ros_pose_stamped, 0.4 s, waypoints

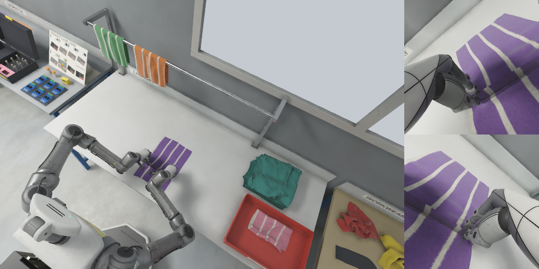R 630 -85 27, 2 1 -100, 100 0 2, 0, tips 17 40 134, 25 52 135, 3 51 134, -12 50 131. L 628 104 27, 2 0 -100, -100 -1 -2, 0, tips 17 -40 135, 26 -52 135, 9 -54 135, -11 -51 132. Base. Camera 174 -432 1461, 50 19 -84, 50 -86 11
right_pose: {position: {x: 0.6300, y: -0.0845, z: 0.0272}, orientation: {x: 0.707, y: 0.707, z: 0.011, w: 0.004}}
right_gripper: {position: 0.0000}
right_thumb: {thumb_x: 0.0168, thumb_y: 0.0403, thumb_z: 0.1343}
right_index: {index_x: 0.0253, index_y: 0.0519, index_z: 0.1350}
right_middle: {middle_x: 0.0027, middle_y: 0.0506, middle_z: 0.1342}
right_ring: {ring_x: -0.0116, ring_y: 0.0498, ring_z: 0.1309}
left_pose: {position: {x: 0.6279, y: 0.1040, z: 0.0272}, orientation: {x: -0.709, y: 0.705, z: -0.008, w: 0.005}}
left_gripper: {position: 0.0000}
left_thumb: {thumb_x: 0.0168, thumb_y: -0.0405, thumb_z: 0.1347}
left_index: {index_x: 0.0257, index_y: -0.0520, index_z: 0.1351}
left_middle: {middle_x: 0.0089, middle_y: -0.0543, middle_z: 0.1349}
left_ring: {ring_x: -0.0114, ring_y: -0.0513, ring_z: 0.1316}
base: {forward: 0.0000, left: 0.0000, turn_left: 0.000}

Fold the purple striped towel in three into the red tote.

right_pose: {position: {x: 0.6343, y: -0.0820, z: 0.0622}, orientation: {x: 0.707, y: 0.707, z: 0.007, w: 0.004}}
right_thumb: {thumb_x: 0.0224, thumb_y: 0.0823, thumb_z: 0.1109}
right_index: {index_x: 0.0176, index_y: 0.0283, index_z: 0.1218}
right_middle: {middle_x: 0.0057, middle_y: 0.0408, middle_z: 0.1284}
right_ring: {ring_x: -0.0116, ring_y: 0.0510, ring_z: 0.1318}
left_pose: {position: {x: 0.6322, y: 0.1065, z: 0.0622}, orientation: {x: -0.710, y: 0.704, z: -0.005, w: 0.004}}
left_thumb: {thumb_x: 0.0228, thumb_y: -0.0855, thumb_z: 0.1097}
left_index: {index_x: 0.0175, index_y: -0.0284, index_z: 0.1222}
left_middle: {middle_x: 0.0055, middle_y: -0.0422, middle_z: 0.1285}
left_ring: {ring_x: -0.0114, ring_y: -0.0515, ring_z: 0.1316}
